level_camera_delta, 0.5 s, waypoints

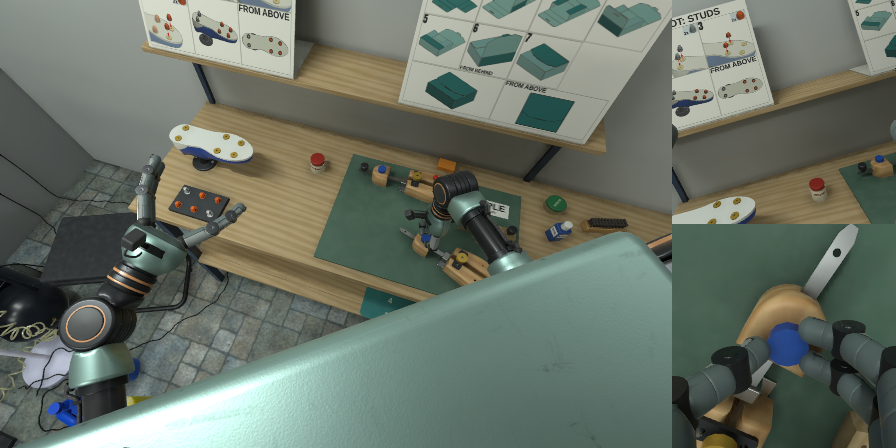R 250 792 377, 0 100 0, 4 0 100, 16, tips 0 -17 145, 12 17 146, -12 17 146. L -229 435 296, 43 -10 90, 87 31 -38, 126, tips 0 75 145, 12 -74 147, -12 -74 147. Base. Camera 863, 0 88 47, 100 0 0

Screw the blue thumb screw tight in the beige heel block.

R495505503501565500485t500514495i500490496m500489496 L500500500 B500500500
